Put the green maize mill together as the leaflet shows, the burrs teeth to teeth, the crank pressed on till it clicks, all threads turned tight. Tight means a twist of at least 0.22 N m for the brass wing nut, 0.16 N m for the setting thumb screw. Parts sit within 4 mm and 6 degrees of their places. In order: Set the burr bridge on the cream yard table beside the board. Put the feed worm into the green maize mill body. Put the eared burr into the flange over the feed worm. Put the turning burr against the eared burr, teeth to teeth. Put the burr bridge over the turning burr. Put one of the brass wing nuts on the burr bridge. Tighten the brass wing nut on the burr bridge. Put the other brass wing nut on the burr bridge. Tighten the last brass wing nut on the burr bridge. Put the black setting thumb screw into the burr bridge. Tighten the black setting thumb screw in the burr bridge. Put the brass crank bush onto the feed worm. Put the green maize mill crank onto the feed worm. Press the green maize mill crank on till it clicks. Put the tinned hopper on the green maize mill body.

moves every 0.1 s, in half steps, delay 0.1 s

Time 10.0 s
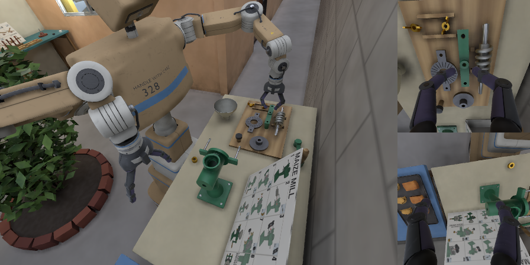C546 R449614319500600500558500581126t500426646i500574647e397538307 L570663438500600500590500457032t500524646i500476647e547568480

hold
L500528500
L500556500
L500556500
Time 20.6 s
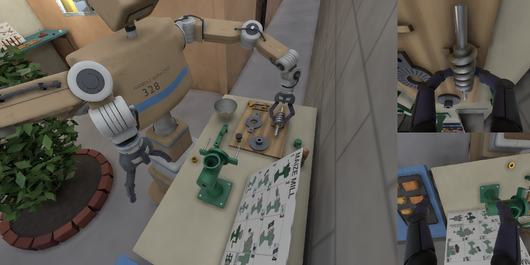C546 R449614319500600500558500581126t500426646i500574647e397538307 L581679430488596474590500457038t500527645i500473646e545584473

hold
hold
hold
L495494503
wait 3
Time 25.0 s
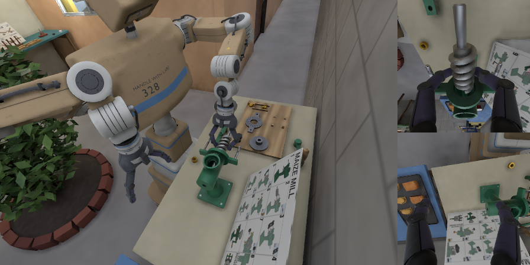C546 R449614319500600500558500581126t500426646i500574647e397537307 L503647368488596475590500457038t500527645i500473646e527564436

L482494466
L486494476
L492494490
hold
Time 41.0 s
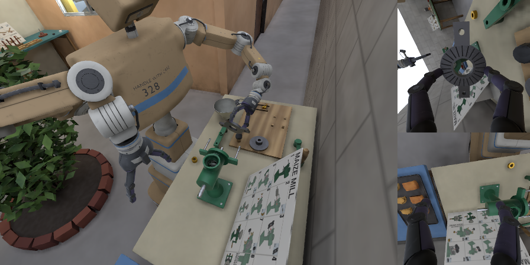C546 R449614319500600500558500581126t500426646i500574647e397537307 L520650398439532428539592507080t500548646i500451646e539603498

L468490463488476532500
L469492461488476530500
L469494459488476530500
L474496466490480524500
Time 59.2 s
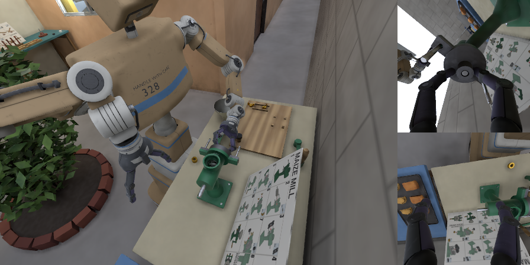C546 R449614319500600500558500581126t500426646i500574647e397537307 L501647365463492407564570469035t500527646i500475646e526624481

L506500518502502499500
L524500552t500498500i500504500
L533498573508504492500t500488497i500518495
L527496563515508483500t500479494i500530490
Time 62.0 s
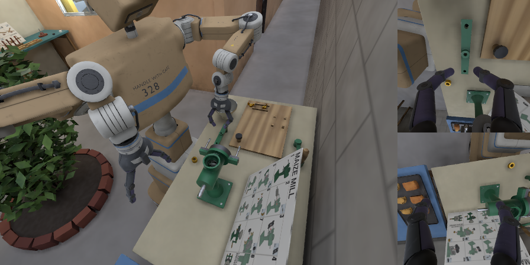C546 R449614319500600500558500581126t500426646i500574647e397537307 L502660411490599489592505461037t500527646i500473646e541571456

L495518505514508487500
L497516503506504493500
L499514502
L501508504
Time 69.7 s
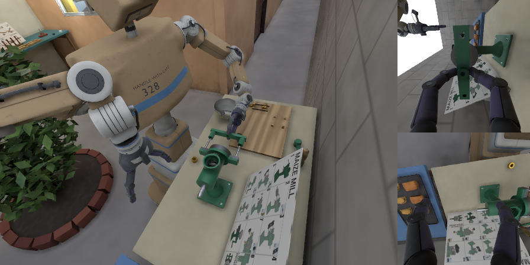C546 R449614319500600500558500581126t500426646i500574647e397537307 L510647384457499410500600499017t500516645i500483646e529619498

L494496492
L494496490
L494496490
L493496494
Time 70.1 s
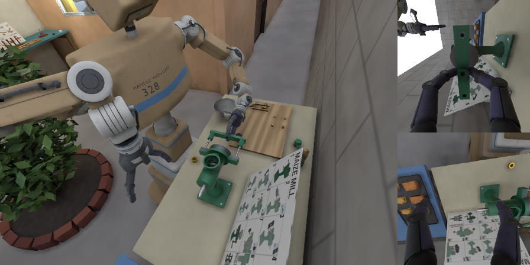C546 R449614319500600500558500581126t500426646i500574647e397537307 L510647381457499410500600499017t500516645i500483646e528619497

hold
L498496501
hold
L498496499
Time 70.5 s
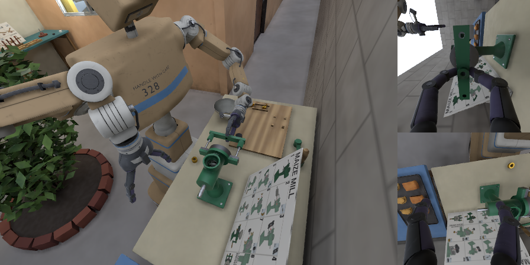C546 R449614319500600500558500581126t500426646i500574647e397537307 L509647381457499410500600499017t500516645i500483646e528620496

L491496487
L486496476
L481496468
L482496466
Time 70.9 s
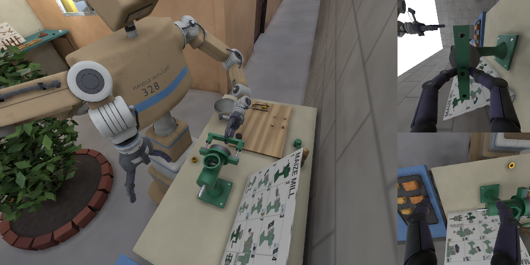C546 R449614319500600500558500581126t500426646i500574647e397537307 L507647377457499410500600499017t500516645i500483646e528621493

L480496466
L481496468e499504465
L486496476
L491494487
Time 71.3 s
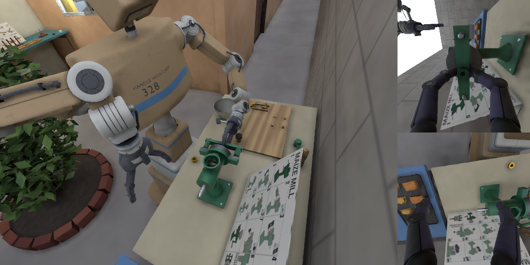C546 R449614319500600500558500581126t500426646i500574647e397537307 L504647371457499410500600499017t500516645i500483646e527622487

L495496497499500502500
hold
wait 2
Lt500487495i500519493
Lt500501500i500501500
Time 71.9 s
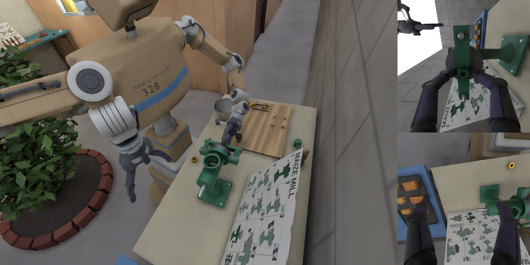C546 R449614319500600500558500581126t500426646i500574647e397537307 L504647369457499410499600499017t500516645i500482646e527622485

Lt500502500i500498500
Lt500504500i500496500
Lt500505500i500494500
Lt500506500
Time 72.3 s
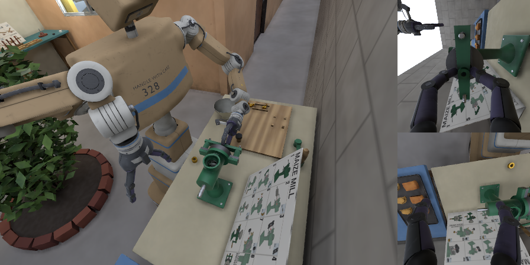C546 R449614319500600500558500581126t500426646i500574647e397537307 L503647369457499410499600499023t500520646i500480646e527622485

Lt500506500
hold
Lt500500501
hold
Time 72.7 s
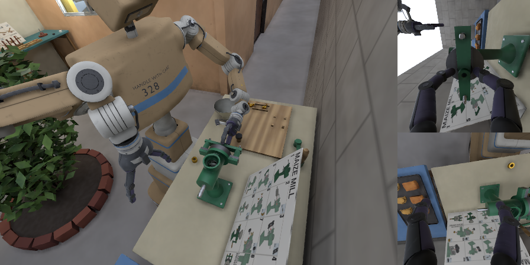C546 R449614319500600500558500581126t500426646i500574647e397537307 L503647369457498410499600499034t500526645i500476646e527622485

hold
Lt500499500
hold
L509498521501502496500t500509499i500491500
L527498557502506492500t500509500
L538496578504512485500t500507500
L538496578506518477500
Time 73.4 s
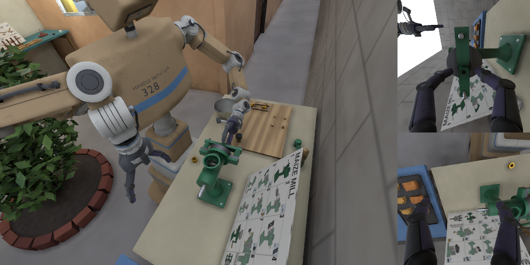C546 R448614319500600500558500581126t500426646i500574647e397537307 L505647373456500410501600500046t500532646i500469647e529620489

L536494569508524471500
L534496567509526467500i500499500
L532496566509526467500
L530496566510526468500
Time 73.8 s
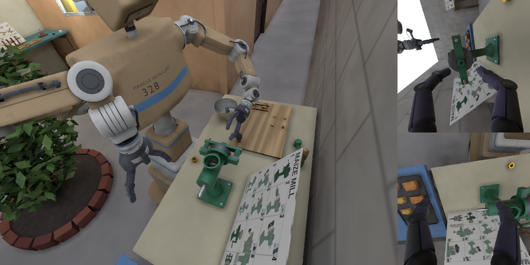C546 R449614319500600500558500581126t500426646i500574647e397537307 L512647387446512416517599503051t500534646i500467646e536609497

L533496564510526468500
L533498564510526468500
L533498564510526468500
L532498566511528466500
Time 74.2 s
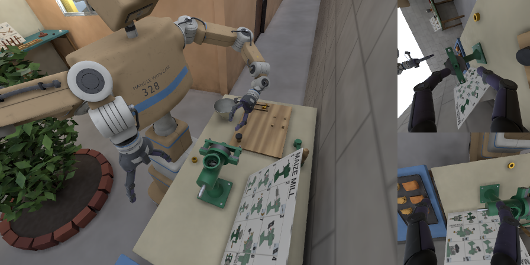C546 R449614319500600500558500581126t500426646i500574647e397537307 L518648400438530427539592505051t500534646i500466646e541596500

L530498566510528468500
L529500563510526468500e514438493
L531500564510526468500
L530500566511528466500
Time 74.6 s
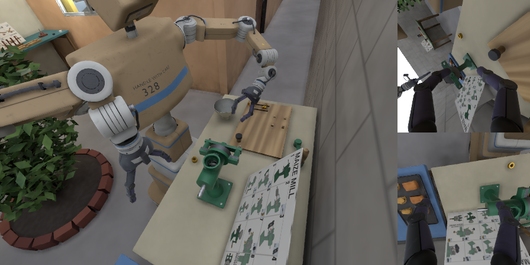C546 R449614319500600500558500581126t500426646i500574647e397537307 L525649413435549441559581502051t500534646i500466646e544585501

L530500566511526466500
L529502563510526468500
L529502563510526468500
L527504563510526468500
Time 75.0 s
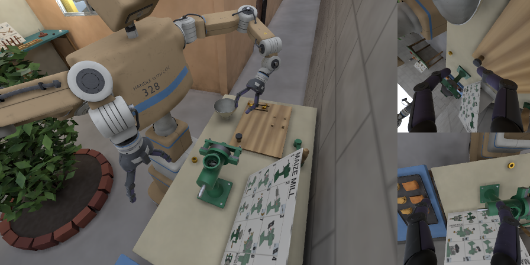C546 R449614319500600500558500581126t500426646i500574647e397537307 L533650429441569458578563494052t500534646i500466646e545575502

L529506563511526466500
L529506563511526466500
L528508565511526466500
L528510565511526466500
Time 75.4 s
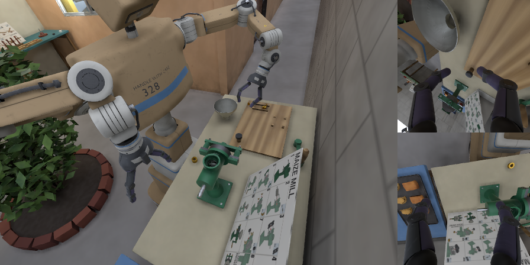C546 R449614319500600500558500581126t500426646i500574647e397537307 L539652441452583472588545483052t500534646i500466646e545568504

L527512563513526466500
L525512562512526468500
L526516560510526468500
L526520560510524468500
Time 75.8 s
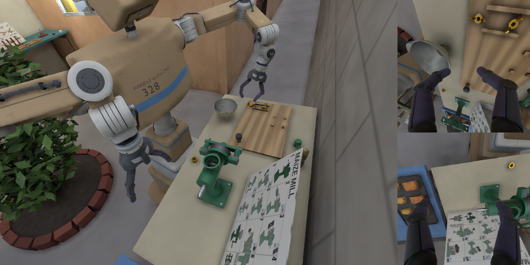C546 R449614319500600500558500581126t500426646i500574647e397537307 L545655455469594486592526469052t500534646i500466646e543565508

L522526557510524468500
L521534553510524468500
L517536539508520471500
L507532522506514479500
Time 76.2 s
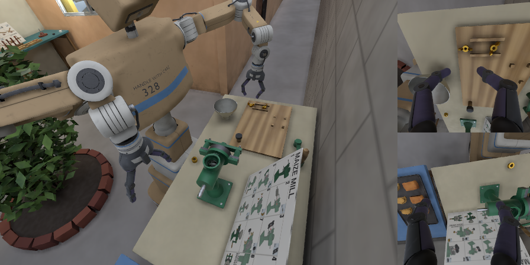C546 R449614319500600500558500581126t500426646i500574647e397538307 L551662467489599496589508454052t500534646i500466646e541566513

L499526510504510486500e502520501
L498518501e503520497
L498512501e502516499
L498506499
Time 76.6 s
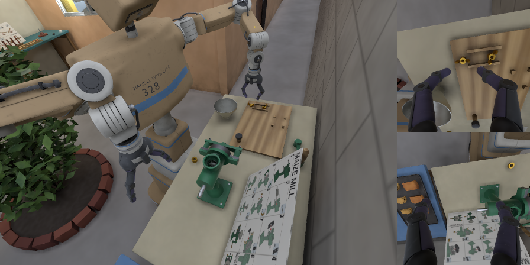C546 R449614319500600500558500581126t500426646i500574647e397537307 L553667470499600499585500448052t500534646i500466646e541569514

hold
L498498499
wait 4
L496496499
hold
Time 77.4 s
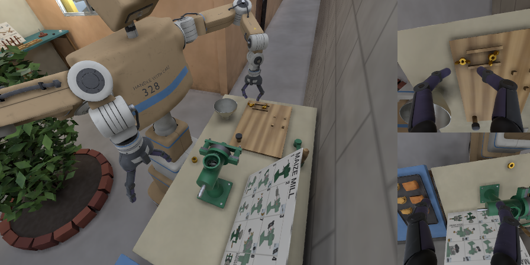C546 R449614319500600500558500581126t500426646i500574647e397537307 L553669470499600499585500448052t500534646i500466646e541570514

hold
hold
L498526501502492501500
L495552503502484499500
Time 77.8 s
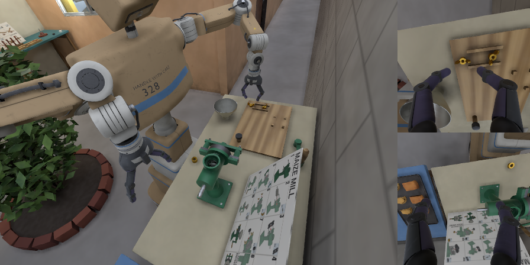C546 R449614319500600500558500581126t500426646i500574647e397537307 L553669470499600499586500448052t500534646i500466646e541570514

L495554503
L496538501
L498518501
L498504501
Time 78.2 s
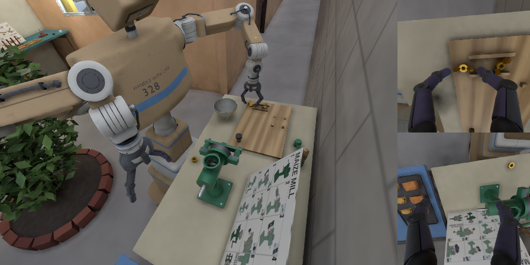C546 R449614319500600500558500581126t500426646i500574647e397537307 L552679470500600500589501454052t500534646i500466646e542575511

hold
L498496501500498500500
hold
hold
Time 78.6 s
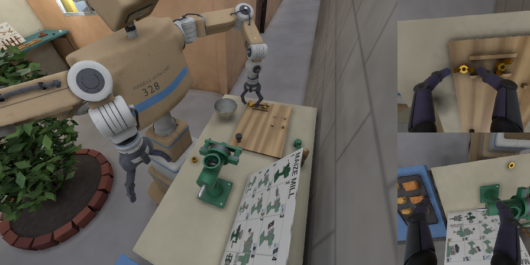C546 R449614319500600500558500581126t500426646i500574647e397537307 L552680470500600500589500455052t500534646i500466646e542576511

Lt500495500i500505500
hold
L498498499t500495500i500505500
Lt500495500i500505500
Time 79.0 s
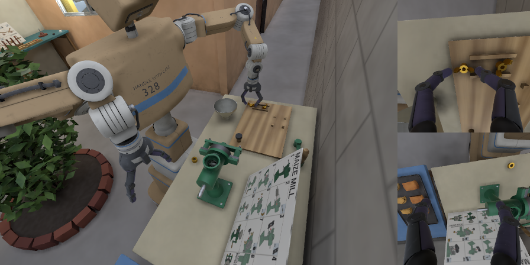C546 R449614319500600500558500581126t500426646i500574647e397537307 L552679470500600500589500455044t500530646i500470647e542576511

Lt500495500i500505500
Lt500495500i500505500
Lt500497499i500503499
Lt500494498i500510497
Lt500490496i500516495
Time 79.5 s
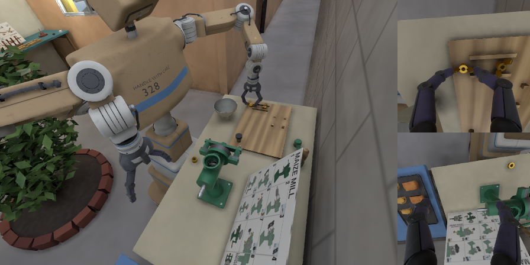C546 R449614319500600500558500581126t500426646i500574647e397537307 L552680470500600500589500455037t500526647i500473647e542576511

Lt500489496i500517495
Lt500490497i500514496
Lt500496500i500505499
Lt500497500i500503500
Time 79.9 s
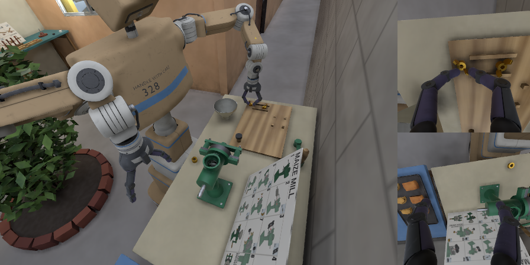C546 R449614319500600500558500581126t500426646i500574647e397537307 L552680470500600500589500455013t500516643i500487643e542576511

Lt500502503i500497504
Lt500501503i500497504
Lt500511502i500487503
Lt500518501i500481501
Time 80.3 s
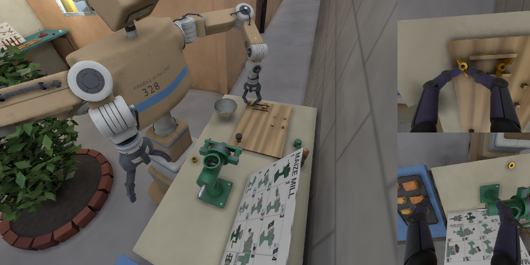C546 R449614319500600500558500581126t500426646i500574647e397537307 L552680470500600500589500455015t500517646i500485646e542576511

Lt500516500
hold
hold
hold
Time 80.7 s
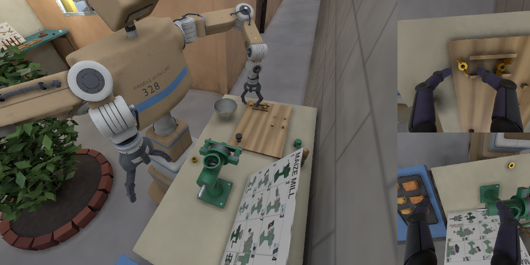C546 R449614319500600500558500581126t500426646i500574647e397537307 L552680470500600500589500455048t500533646i500468647e542576511

L498492501
L498472501
L498452499
L498444499
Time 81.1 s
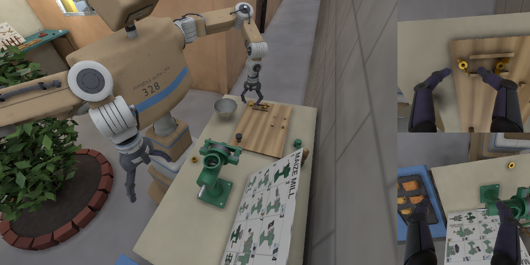C546 R449614319500600500558500581126t500426646i500574647e397537307 L552678470500600500589500455052t500535646i500466647e542575512

L498452501
L498470501
L498484499
hold
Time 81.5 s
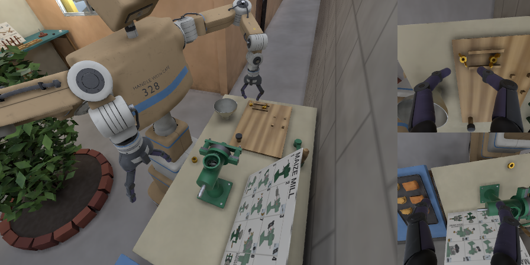C546 R449614319500600500558500581126t500426646i500574647e397537307 L552669470500600500589500455052t500535646i500466647e541571515

hold
hold
L498496501500516500500
L499494502500532500500
L499492502498540499500
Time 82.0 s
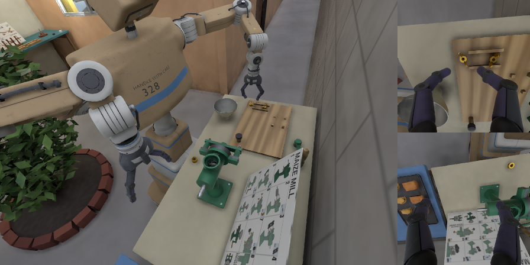C546 R449614319500600500558500581126t500426646i500574647e397537307 L552668470500600500587500452052t500535646i500466647e541571514

L499492502498542499500e500488500
L497492503500542500500e501492496
L497492503500540500500e501494498
L497492503500540500500
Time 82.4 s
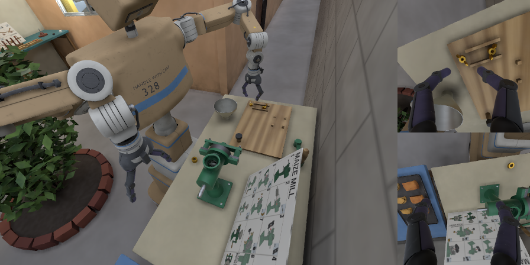C546 R449614319500600500558500581126t500426646i500574647e397537307 L552667470500600500570500428052t500535646i500466647e541569515

L499492502500540500500
L499494504501542498500
L499494502501542498500
L499492502500540500500
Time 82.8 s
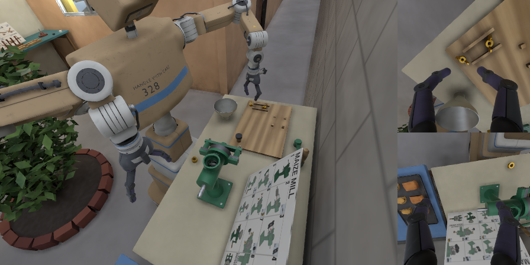C546 R449614319500600500558500581126t500426646i500574647e397537307 L552666471500600500550500413052t500535646i500466647e540569515

L499492502500540500500
L499492504500540500500
L497494503500538500500
L497494503500532500500
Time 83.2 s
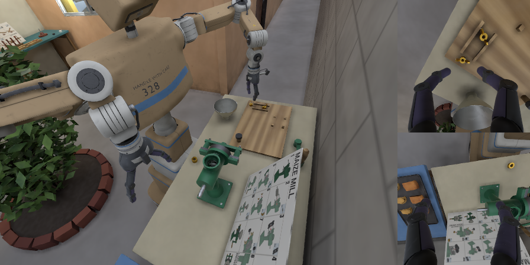C546 R449614319500600500558500581126t500426646i500574647e397537307 L553665471500600500519500402052t500535646i500466647e540568516

L498496501500524500500
L499504502
L498510501500504500500
L498510501
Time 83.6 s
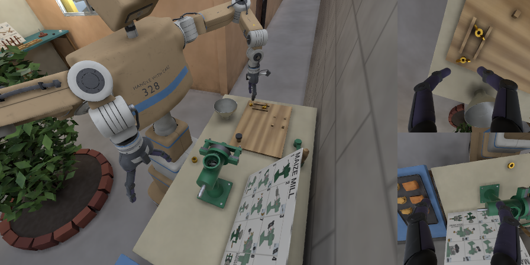C546 R449614319500600500558500581126t500426646i500574647e397537307 L553665472500600500501500400052t500535646i500466647e540568516

L498504499
hold
hold
hold
L498528501498498499500
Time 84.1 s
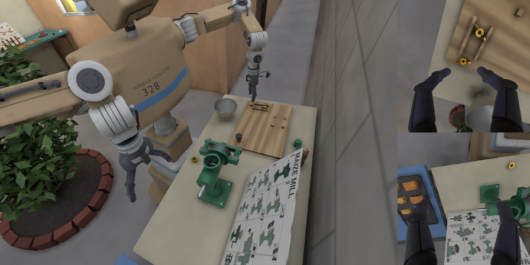C546 R449614319500600500558500581126t500426646i500574647e397537307 L553667472500600500501500400052t500535646i500466647e540569516

L497558503
L497558503
L499538502e502530494
L498516499e501520496
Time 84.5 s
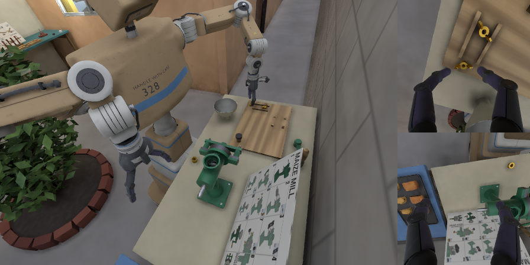C546 R449614319500600500558500581126t500426646i500574647e397537307 L553675472499600500502500400052t500535646i500466647e541573514

hold
L498498499
hold
Lt500495500i500505500
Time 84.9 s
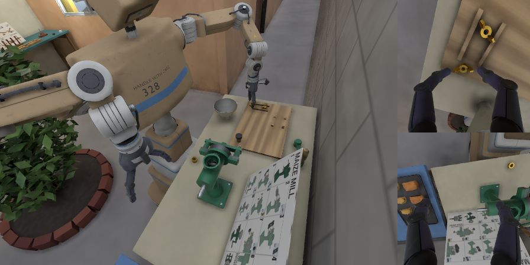C546 R449614319500600500558500581126t500426646i500574647e397538307 L553678472500600499502499400052t500535646i500466647e541575514

hold
Lt500495500i500505500
Lt500495500i500506500
Lt500495500i500506500
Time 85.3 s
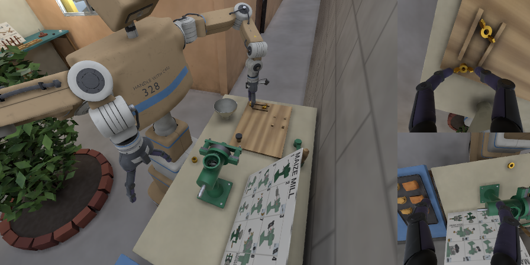C546 R449614319500600500558500581126t500426646i500574647e397537307 L553679472500600499502499400042t500529646i500471647e541576514

Lt500495500i500506500
Lt500498499i500504499
Lt500494498i500510497
Lt500489497i500516495
Lt500488497i500517495
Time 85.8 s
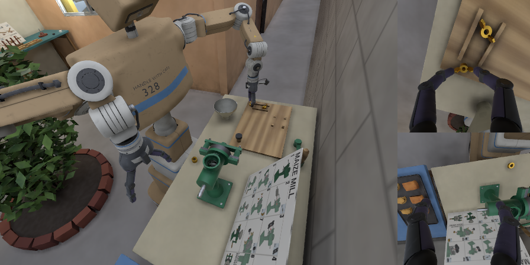C546 R449614319500600500558500581126t500426646i500574647e397537307 L553679472500600499502499400037t500527646i500474647e541576514

Lt500488497i500517495
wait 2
L498468499498498501500
L496438493492496506500
L492426473484492514500
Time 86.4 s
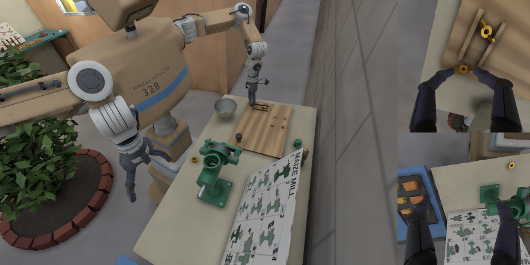C546 R449614319500600500558500581126t500426646i500574647e397538307 L553677472499600499502499400035t500526646i500474647e541575515

L487436453476490523500
L484446436473490526500
L482456427470490527500
L479464422470490527500
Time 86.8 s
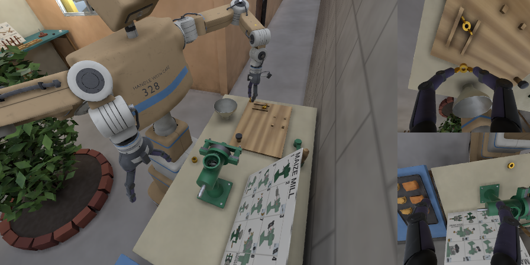C546 R449614319500600500558500581126t500426646i500574647e397537307 L551665465489598486508487401035t500526646i500474647e539571519

L479470422470488527500
L477472420471488525500
L478474418468488527500
L476478419468490527500
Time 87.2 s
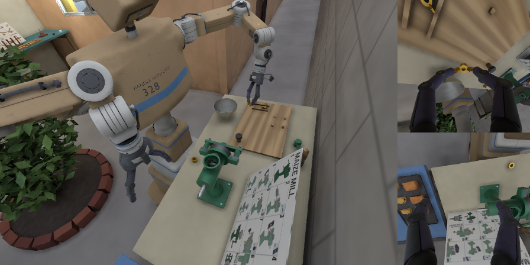C546 R449614319500600500558500581126t500426646i500574647e397537307 L546657446472588463521468408035t500526646i500474647e540573516

L476480419468488527500
L476482419471488525500e507524479
L476484419471488525500e508528475
L476486417469488525500
